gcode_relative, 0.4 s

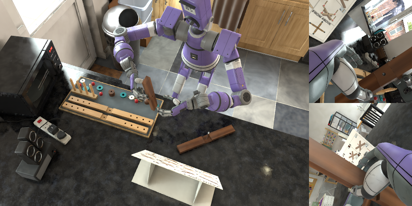R 549 -61 260, -1 100 0, 97 0 -26, 39, tips 15 21 124, 24 75 125, 6 75 125, -10 43 55. L 532 16 189, 0 -100 -6, -97 -1 23, 64, tips 15 -7 124, 21 -86 126, 4 -86 125, -13 -87 122. Base. Camera 1248 362 1345, -50 -27 -82, -49 87 1

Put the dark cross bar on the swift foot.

T1 G91 G1 X0.0 Y0.0 Z0.0 A0.0 B0.0 C0.0 S23.7
T2 G91 G1 X-0.4 Y-23.3 Z-3.0 A-1.9 B0.2 C0.0 S64.2
